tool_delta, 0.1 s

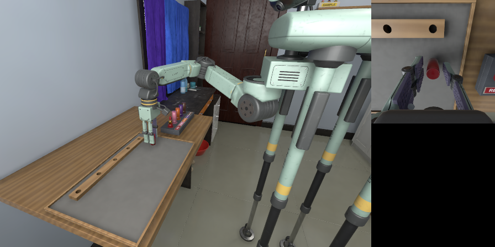R -141 375 649, 0 100 0, 33 0 94, 39. Base. Camera 419, 0 43 90, 100 -1 0

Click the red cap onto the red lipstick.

R500500500500500500474 B500500500
